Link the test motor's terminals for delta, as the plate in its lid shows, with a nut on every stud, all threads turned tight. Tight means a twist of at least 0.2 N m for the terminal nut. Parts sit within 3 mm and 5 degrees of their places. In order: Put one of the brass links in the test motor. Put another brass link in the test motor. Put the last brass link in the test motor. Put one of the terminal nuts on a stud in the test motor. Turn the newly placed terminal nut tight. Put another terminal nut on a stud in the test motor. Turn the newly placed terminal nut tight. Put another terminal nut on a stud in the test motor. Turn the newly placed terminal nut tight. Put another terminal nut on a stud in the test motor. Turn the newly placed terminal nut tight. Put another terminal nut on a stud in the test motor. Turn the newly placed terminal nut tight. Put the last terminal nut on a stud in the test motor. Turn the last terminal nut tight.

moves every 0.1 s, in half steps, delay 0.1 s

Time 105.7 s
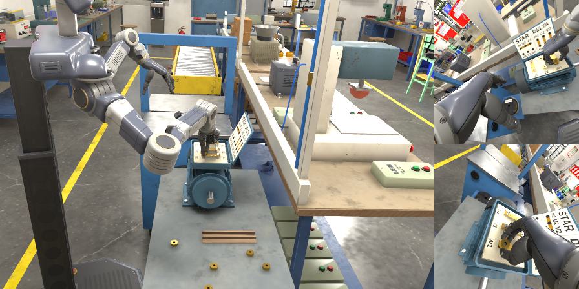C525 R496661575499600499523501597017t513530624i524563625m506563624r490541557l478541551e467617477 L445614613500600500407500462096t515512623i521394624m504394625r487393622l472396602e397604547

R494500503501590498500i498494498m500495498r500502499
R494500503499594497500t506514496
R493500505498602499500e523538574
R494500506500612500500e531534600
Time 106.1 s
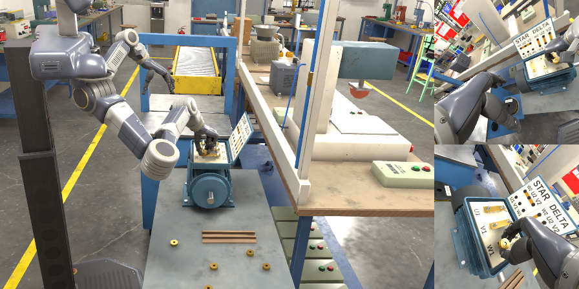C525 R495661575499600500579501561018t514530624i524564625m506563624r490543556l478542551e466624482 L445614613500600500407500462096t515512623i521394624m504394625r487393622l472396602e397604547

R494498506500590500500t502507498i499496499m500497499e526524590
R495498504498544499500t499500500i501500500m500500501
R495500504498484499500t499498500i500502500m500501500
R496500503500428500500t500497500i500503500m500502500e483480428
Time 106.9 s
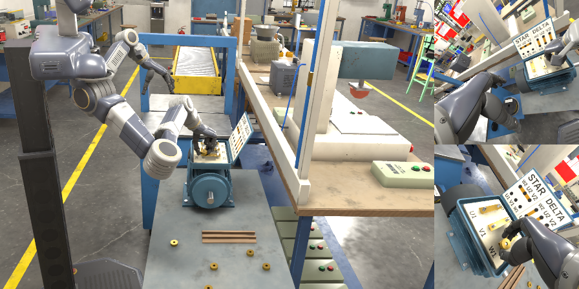C525 R495661575499600499571501571027t514526624i524568625m506568624r490543556l478542551e467619479 L445614613500600500407500462096t515512623i521394624m504394625r487393622l472396602e397604547

R502498501500414500500
R502498501503414499500t501499500i500501500r500498502l500499501
R500498500503414499500t501498500m500501500r500499503l501498505
R497498501500412500500
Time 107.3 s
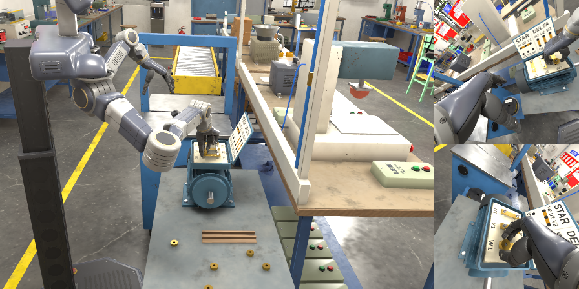C525 R495661575500600499521501598027t514526624i524567625m506568624r490543556l478541551e468614477 L445614613500600500407500462096t515512623i521394624m504394625r487393622l472396602e397604547

R497498501500404500500i500501501m500501501r500499506
R496498503500392500500l500500502e543490574
R498500503500384500500r499500504l500500502
R498498503500382500500r500500502e549464605
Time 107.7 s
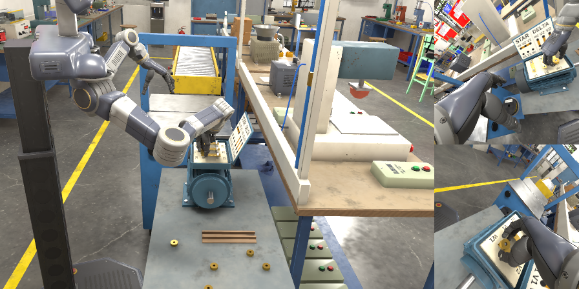C525 R495661575500600499451501587030t515524624i524569626m506569625r490541562l479540556e475614488 L445614613500600500407500462096t515512623i521394624m504394625r487393622l472396602e397604547

R496498503500382500500t500504501i500494500m500495500r500499503l500500503e542454610
R497498501500382500500
R497498501500408500500t500504500m500495500e515474588
R497498501500454500500t501504499i500497499
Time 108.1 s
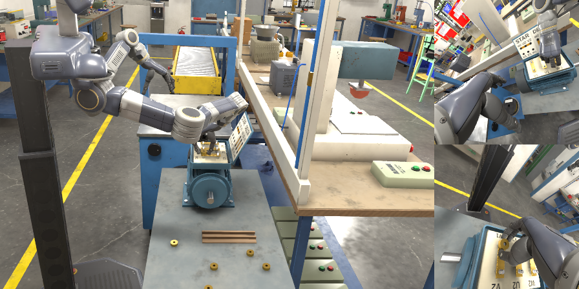C525 R495661576500600500401500516024t515527625i524565626m506566625r490540566l478539559e484606511 L445614613500600500407500462096t515512623i521394624m504394625r487393622l472396602e397604547

Rt501510497i499494498m500496498r500500498l501500499
Rt501516495i499491497m500494497r500500497l501500497
hold
Rt502515496i499490497m500495498r500500497l501500497
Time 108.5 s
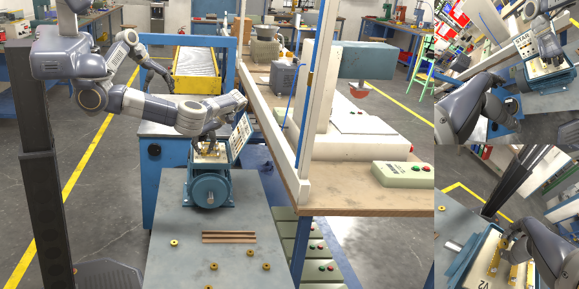C525 R496661576500600500400500496018t514530624i524564625m506562624r490540564l479540557e484604516 L445614613500600500407500462096t515512623i521394624m504394625r487393622l472396602e397604547

R496500500498508499500r500500497
R497500498499550497500t503509498i498492498m500498500l500500498
R497500498501594498500i498493498r500500497l500500498e487522413
R497500498500616500500i498494499m500499500l500500498
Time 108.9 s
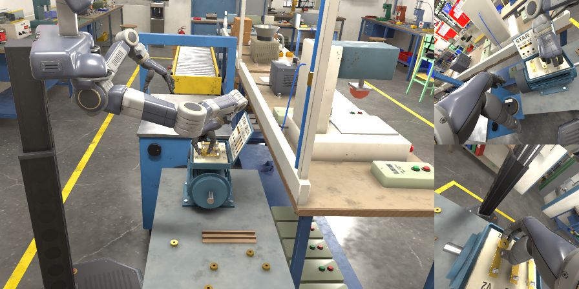C525 R495661576501600499401501512017t513530624i524563625m506561624r490540561l479540555e484606512 L445614614500600500407500462096t515512623i521394624m504394625r487393622l472396602e397604547

R497500498500620500500t504509498r500501497l500501498e463528390
R497500498500620500500t505508498i499495498l500501498
R494500499500618500500t505506499i500495499m500499500e453512403
R494500499503606499500t505505499i500496499m500500499r499501499l500501499
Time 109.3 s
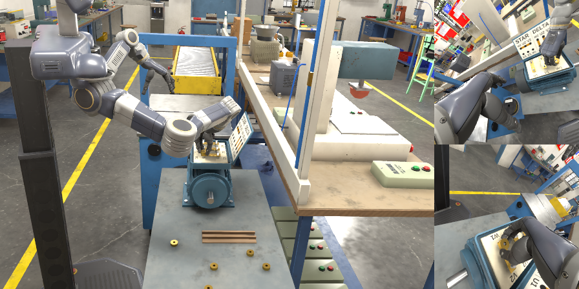C525 R496661575500600498455502589018t513529624i524563625m506562624r491541558l479541552e474611484 L445614613500600500407500462096t515512623i521394624m504394625r487393622l472396602e397604547

R493498501503592499500i499495499r499502500l500501500
R493500501502586501500t504504500i499496499m500499500l500500501
R492500502500582500500t504505499i499495499m500498500r500501501
R492500502500580500500t504508498i499494498m500497499e494506494
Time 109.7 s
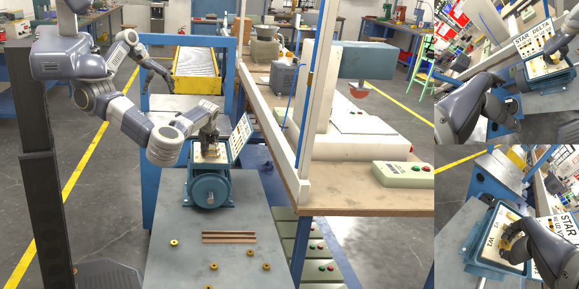C525 R496661575499600499515501599019t514529624i524564626m506563624r490542557l478541552e470610476 L445614613500600500407500462096t515512623i521394624m504394625r487393622l472396602e397604547

R494500503500580500500t504507498i499495498m500497499r500500499l500500499
R494500503500586500500t504506499r500500499
R494498503501590498500t504507499
R494498503501598498500t504511497i499492498m500495498
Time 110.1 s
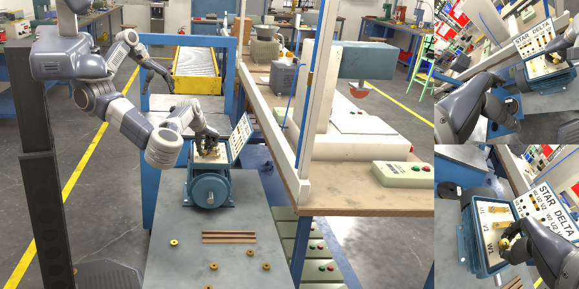C525 R496661575499600499569502572019t514529624i524564625m506563624r490542557l478541552e469614478 L445614613500600500407500462096t515512623i521394624m504394625r487393622l472396602e397604547

R494498506500610500500e532540603
R494498506498586499500t501505499i499496499m500498499e527524591
R494498506499540497500t500499500i500501500m500501500
R495498504500482500500t500498500i500502500m500502500
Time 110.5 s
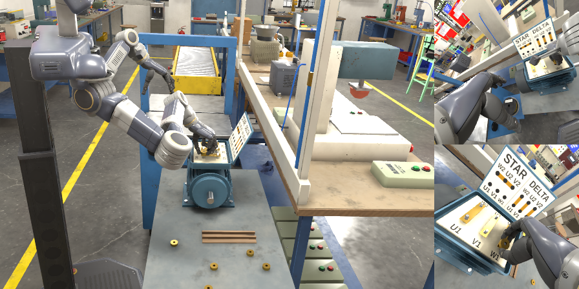C525 R495661575499600500600501510019t514529624i524563625m506563624r490542557l478541552e474622495 L445614613500600500407500462096t515512623i521394624m504394625r487393622l472396602e397604547

R495498502500430500500t501497500i500503500m500503500e483476431
R496498500500404500500t501496500i500504500m500503500
R496498500500396500500m500503500e477450418
R497498501500400500500e488432439
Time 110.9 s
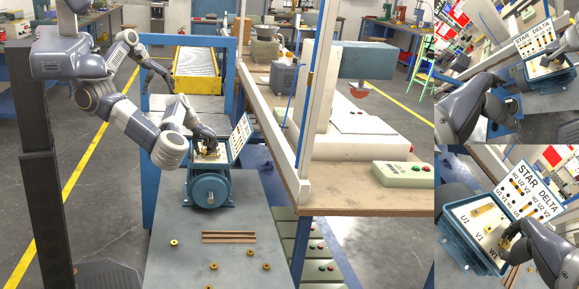C525 R495661575499600499588502547026t514526624i524567625m506567625r490542557l478541552e472618484 L445614613500600500407500462096t515512623i521394624m504394625r487393622l472396602e397604547

R499498502503412499500i500501500r500500501l500500501
R499498502503420499500r500499504
R499498502502424501500l501498505
R499496502502424501500m500501500l501499504
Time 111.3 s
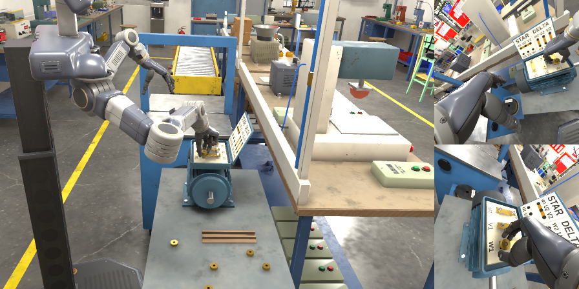C525 R495662575499600499539501592030t515524624i524569625m506569625r490542558l478541552e470607475 L445614613500600500407500462096t515512623i521394624m504394625r487393622l472396602e397604547

R499498502501422498500r500500502l500499502
R497500501501412498500r500500502l500500502
R496500503500402500500r500500502
R498498503500398500500r500500502e542496581
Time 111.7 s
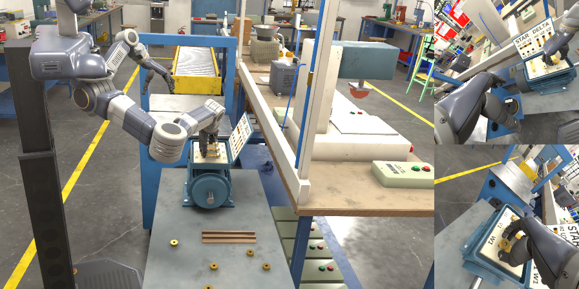C525 R495661575500600499480501598030t515524624i524569625m506569625r490541562l478539556e473609481 L445614613500600500407500462096t515512623i521394624m504394625r487393622l472396602e397604547

R498498503500396500500t500504500i500495500m500497501r500499503l501500503
R496498503500394500500t500510500m500490501e539480599
R495498502500400500500t500505500i500495500m500493500
R497498501500438500500t500499500i500494500m500494500
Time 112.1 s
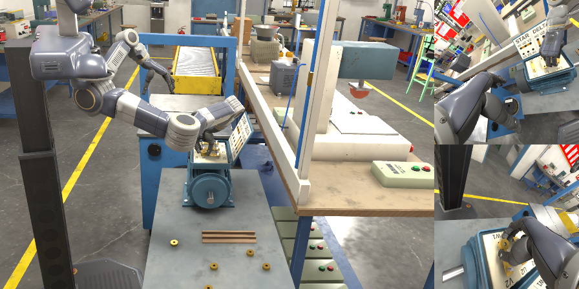C525 R495661576500600500412500547021t515528625i524565626m506564626r490540566l479539560e483606504 L445614613500600500407500462096t515512623i521394624m504394625r487393622l472396602e397604547

Rt500506498i499497499m500499499l500500499
Rt501516496i499494498m500495498r500500498l500500497
R498498499499500497500t501520494i498493497m500494496r500500497
R498498499t502518495m500494497r500500497l501500497
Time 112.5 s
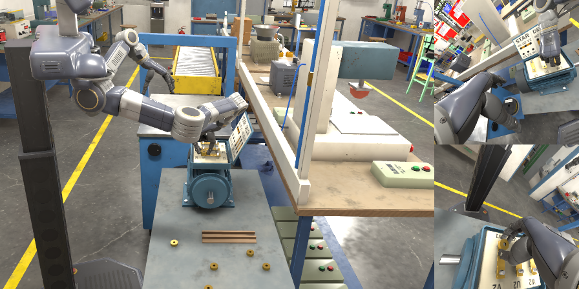C525 R495661576500600500405500530020t515528624i524564625m506561625r490540565l479539559e483606507 L445614613500600500407500462096t515512623i521394624m504394625r487393622l472396602e397604547

R496498500498506499500i499491497m500493497r500500497l501501498
R496498500500544500500r500500497l501501498e491506458
R496498500500584500500r500500497l500500498
R495498497500602500500t502517495r500500497l500500498e467518406
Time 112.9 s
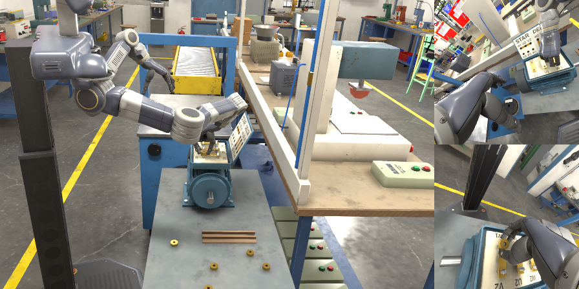C525 R496661576500600499410501543018t515529624i525563625m506561625r490540561l479540555e482606503 L445614614500600500407500462096t515512623i521394624m504394625r487393622l472396602e397604547

R497498498500606500500t503520494i498491497m500493497l500500498
R496498500500604500500t505522493i497489497m500491496r500501497l500501498e460502416
R495498502501600498500t506524492i497488496m499489495l500501498
R495498502501590498500t507524492
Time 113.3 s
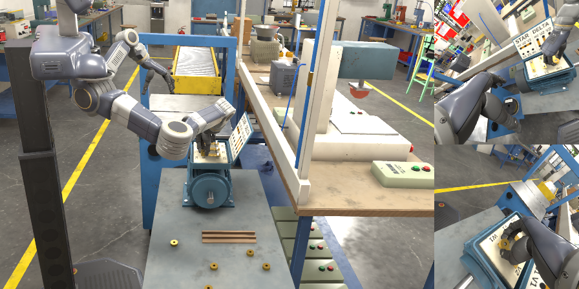C525 R496661575500600499466501594017t512530624i524563625m506562625r490540558l479540553e474609484 L445614613500600500407500462096t515512623i521394624m504394625r487393622l472396602e397604547

R495498502500578500500r499501499l500501499e488470468
R495498502500572500500
R495498502500570500500
R495498502500570500500t508523492r500502499
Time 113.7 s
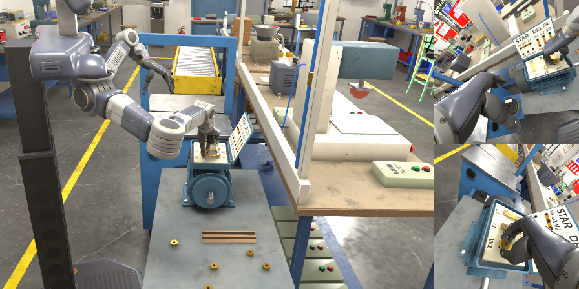C525 R496661575499600499533501595017t512530624i524563625m505561625r490542556l478542551e471603475 L445614613500600500407500462096t515512623i521394624m504394625r487393622l472396602e397604547

R494498503500568500500
R494498503499544497500
R494498503499518497500t511523492i498488496
hold
